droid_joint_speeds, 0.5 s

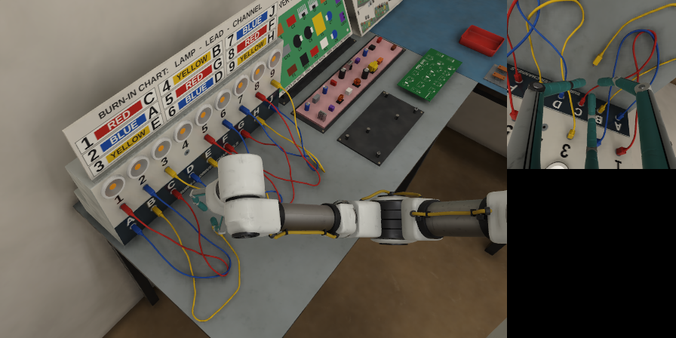R joints 33 9 -42 104 10 -109 -34, 611 -74 110, 37 -9 -92, 24 97 0, 25, tips 0 -18 199, 17 9 200, -16 10 199. Torso joints 452. Base. Camera 265 264 957, 32 -48 -82, -82 -57 1

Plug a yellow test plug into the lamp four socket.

[-0.04, 0.00, 0.00, -0.15, 0.04, 0.12, 0.00, 0.86, 0.000, 0.000, 0.000, 0.000, 0.000, 0.000, 0.000, 0.000, 0.000, 0.000, 0.000, 0.000, 0.000]
